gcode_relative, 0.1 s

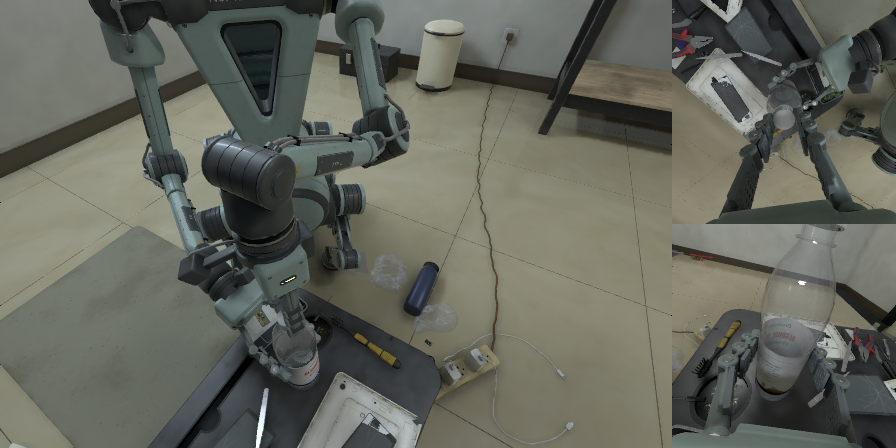R 611 -31 351, 74 60 -30, 63 -78 0, 65. L 611 -30 492, 0 0 -100, -95 -30 0, 30. Camera 836 -11 892, -68 16 -72, 25 97 -2

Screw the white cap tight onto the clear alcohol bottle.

T1 G91 G1 X0.0 Y0.0 Z0.0 A0.0 B0.0 C0.0 S62.0
T2 G91 G1 X0.0 Y0.0 Z0.0 A0.0 B0.0 C-8.9 S0.0
